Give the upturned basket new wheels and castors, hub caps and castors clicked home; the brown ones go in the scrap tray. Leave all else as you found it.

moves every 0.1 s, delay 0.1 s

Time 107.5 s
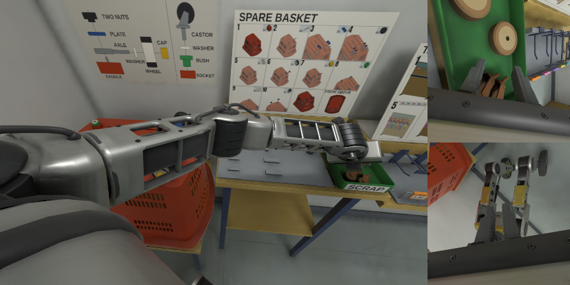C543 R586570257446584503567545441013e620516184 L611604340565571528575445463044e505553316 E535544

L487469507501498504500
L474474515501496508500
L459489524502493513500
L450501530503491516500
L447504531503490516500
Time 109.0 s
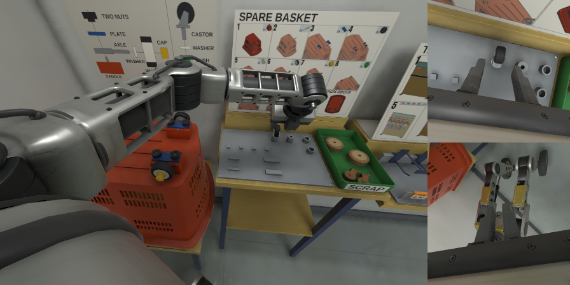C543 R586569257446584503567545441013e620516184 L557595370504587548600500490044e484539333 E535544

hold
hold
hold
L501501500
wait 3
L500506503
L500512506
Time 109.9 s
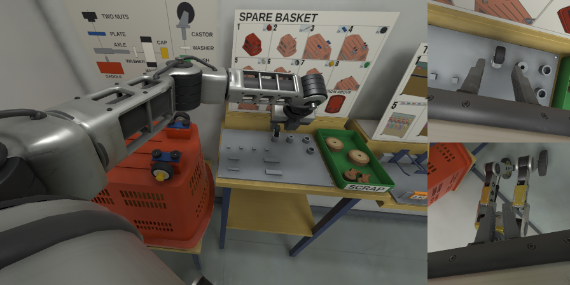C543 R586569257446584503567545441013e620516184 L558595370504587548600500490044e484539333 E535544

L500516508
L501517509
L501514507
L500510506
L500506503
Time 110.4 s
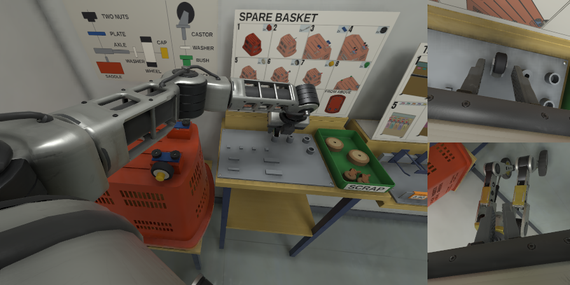C543 R586569257446584503567545441013e620516184 L558603374504587548600500490044e486542331 E535544

hold
hold
hold
L500500500500499500460
L500500500500499500460
L500500500500500500468
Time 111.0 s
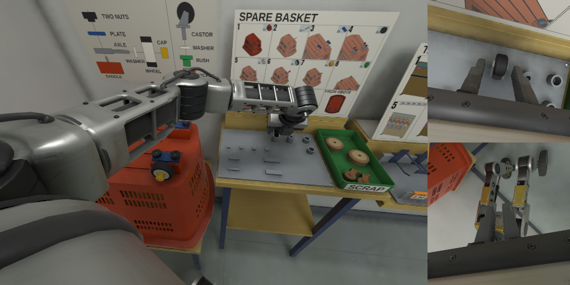C543 R586569257446584503567545441013e620516184 L558604375504587548600500491032e487543331 E535544

hold
L500495500
L500488500
L499480500
L497474499
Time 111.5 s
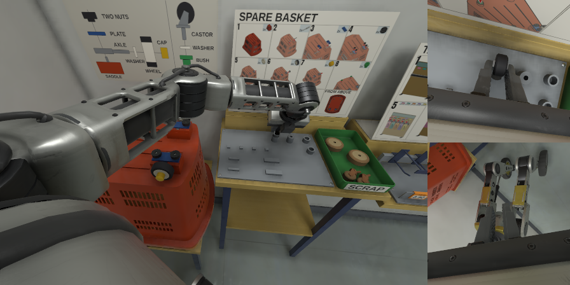C543 R586569257446584503567545441013e620516184 L558601375504587548600500491021e486542331 E535544

L486470496500497500500
L470470489500494500500
L458473487500493500500
L452477489499492500500
L448483493499491501500
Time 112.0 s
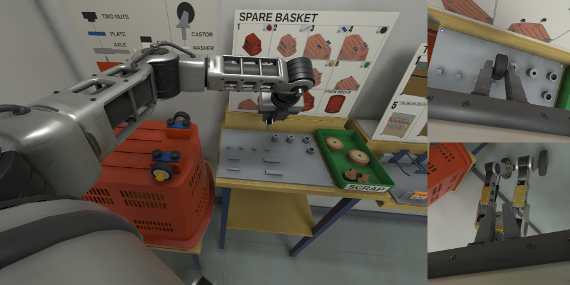C543 R586569257446584503567545441013e620516184 L541584370500587549600500501021e469533337 E535544

L445489498500492501500
L444494503500492500500
L444497506499492500500
L444499506499492501500
L445499506500492501500
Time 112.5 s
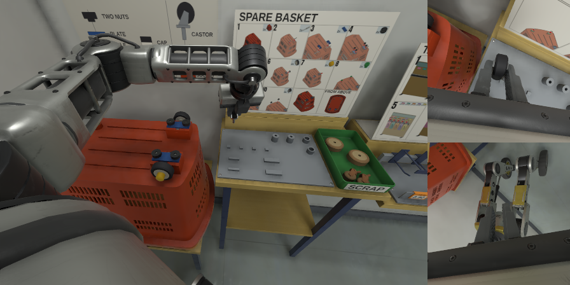C543 R586569257446584503567545441013e620516184 L514581371493588548599500514021e448532338 E535544

L445498506500492500500
L444498506500492500500
L445499506500492500500
L445499506500492501500
L445498506500492501500
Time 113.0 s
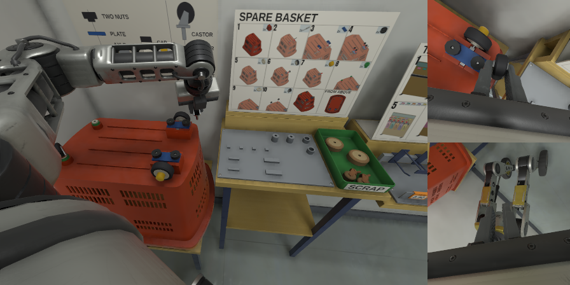C543 R586569257446584503567545441013e620516184 L483580374487587547596500528021e423531330 E535544

L445498506500492500500
L445498506500492500500
L445498506500492500500
L446498506500492500500
L445498506500492501500
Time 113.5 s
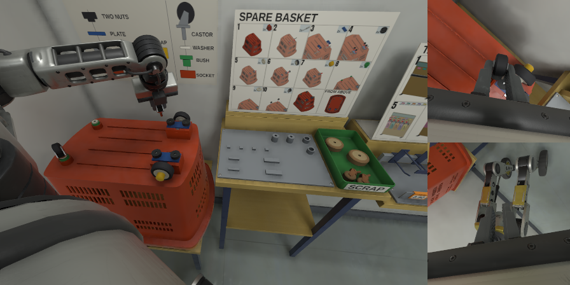C543 R586569257446584503567545441013e620516184 L450579377479587544590500544021e401530313 E535544

L445498506500492501500
L445498506500492500500
L445498506500492500500
L445498505500492500500
L446500505500493501500
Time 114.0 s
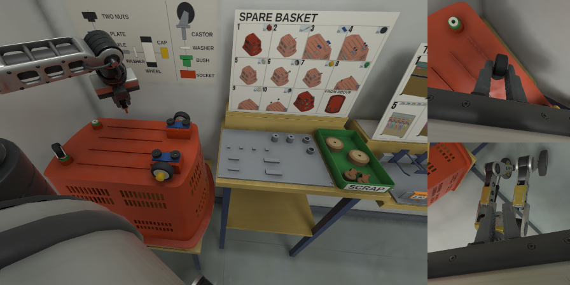C543 R586569257446584503567545441013e620516184 L419578380472588540582500557021e392528300 E535544

L446502506500493501500
L449508505500492500500e494501489
L453516504500492500500e496502493
L463518503501494500500e497503496
L475514502501496500500e499501498
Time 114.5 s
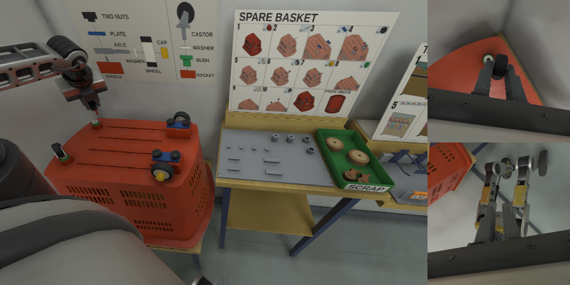C543 R586569257446584503567545441013e620516184 L394583382467588535574501567021e389528295 E535544

L487508501
L496503500500499501500
hold
hold
hold
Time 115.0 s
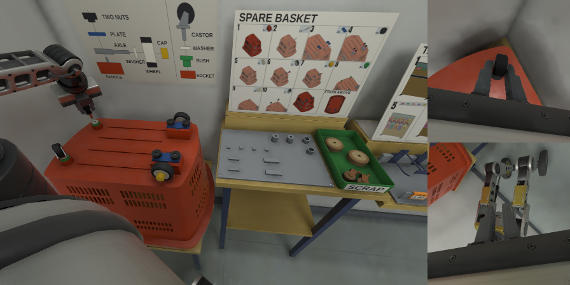C543 R586570257446584503567545441013e620516184 L389586382466587535572501569021e389528294 E535544

L501505501
L501510501
L501510501
L500507500
L500506500
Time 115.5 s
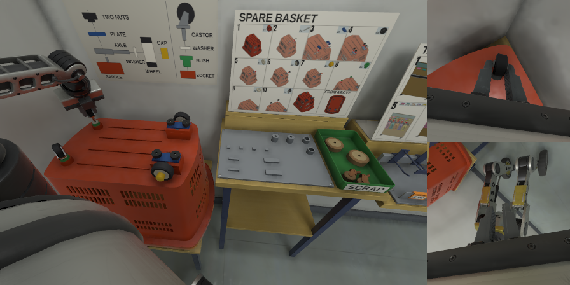C543 R586570257446584503567545441013e620516184 L389590383466587535572501569021e390528295 E535544

L500506500
L500504500
hold
L500500500
hold
L500501500
L500505500
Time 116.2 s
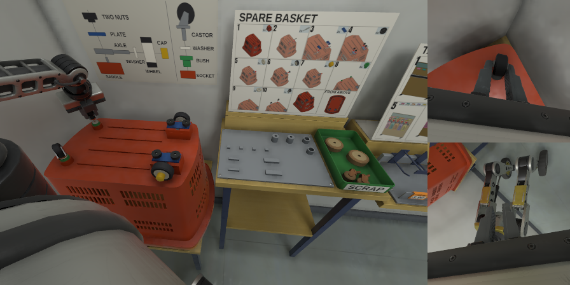C543 R586570257446584503567545441013e620516184 L389592383466587535572501569021e390528296 E535544

L500509500
L500511500
L500511500
L500510500
L500513500
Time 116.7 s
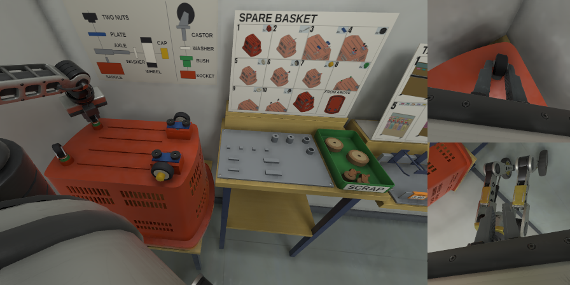C543 R586570257446584503567545441013e620516184 L389595383466587535572500569021e390528297 E535544

L500514500
L500512500
L500507500
L500503500
L500499500
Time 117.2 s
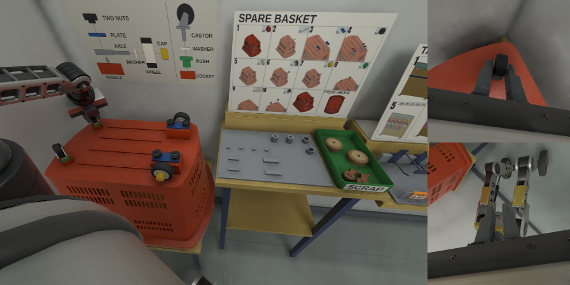C543 R586570257446584503567545441013e620516184 L389596383465587536572500569021e390528297 E535544

L500497500
hold
hold
R500500500500500500540 L500497501500501500540
R500500500500500500540 L500497501500501500540
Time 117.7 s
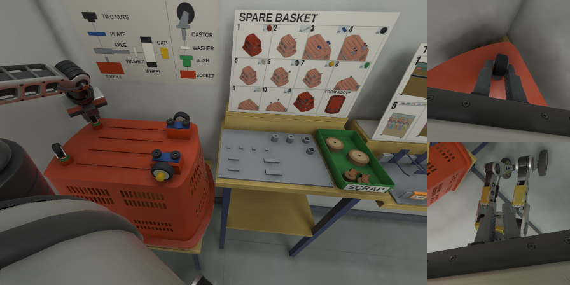C543 R586570257446584503567545441013e620516184 L389595383466587535572500569021e390528296 E535544

R500500500500500500540 L501497500499500500540
R500501500500500500518 L501500499499500499516
hold
L499500499500500500500
hold
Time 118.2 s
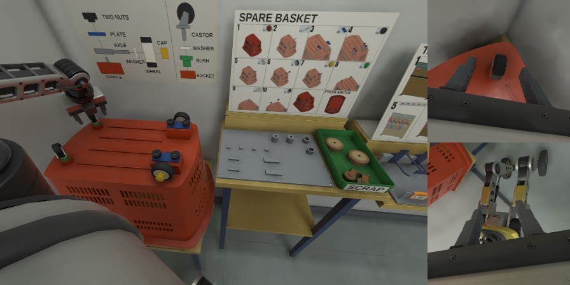C543 R586570257447584503567545441053e620516184 L390595383466587535572500569070e390528296 E535544

L500501500
hold
hold
L502495498
L505487495
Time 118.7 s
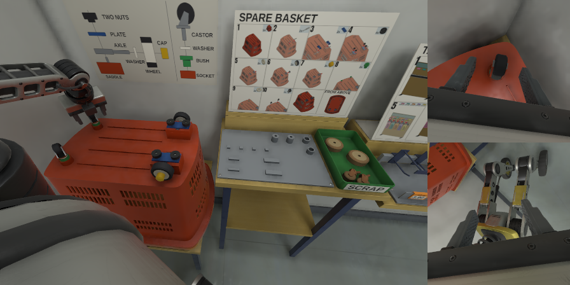C543 R586570257446584503567545441070e620516184 L389595383466587535572500569070e390528296 E535544

L509476489
L513467482e493499484
L514463477e492501480
L514463473e493501480
L511469474
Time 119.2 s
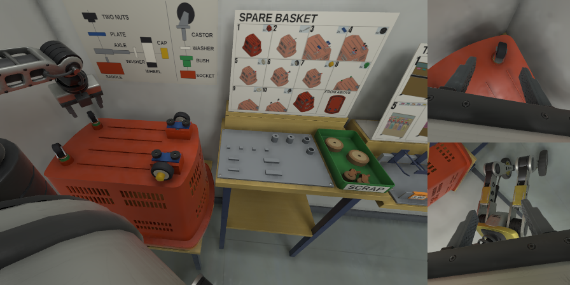C543 R586570257446584503567545441070e620516184 L395581375466587535573500569070e387527289 E535544

L508479481
L505489490
L502496497
hold
L500500500
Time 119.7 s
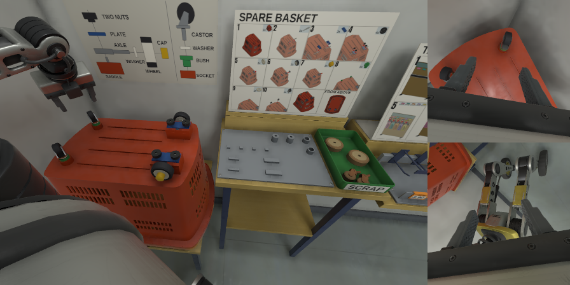C543 R586570257447584503567545441070e620516184 L399570367466587535572500569070e385527283 E535544

hold
hold
hold
hold
hold
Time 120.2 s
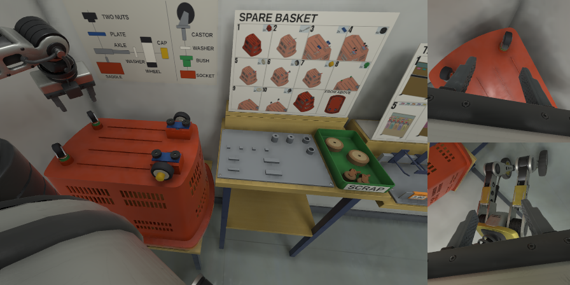C543 R586570257447584503567545441070e620516184 L399570367466587535572500569070e385527283 E535544

hold
hold
hold
hold
hold
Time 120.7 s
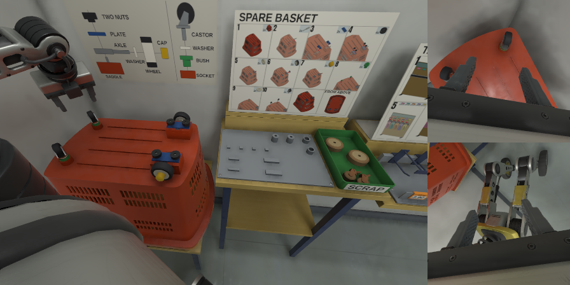C543 R586570257447584503567545441070e620516184 L399570367466587535572500569070e385527283 E535544

done
